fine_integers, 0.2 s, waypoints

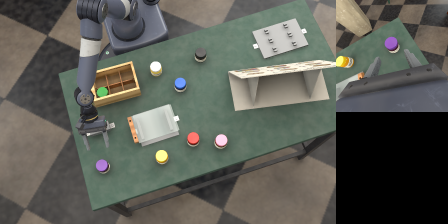R 617 -277 98, 72 -9 -69, -18 -98 -6, 68. Base. Camera 1105 -55 1652, -32 6 -94, 31 95 -5
61682,-27682,9831,28587,-2992,12281,6834,0,0,0

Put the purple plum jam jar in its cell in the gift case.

66232,-28439,9259,29174,-928,11663,6834,-3,-26,-1
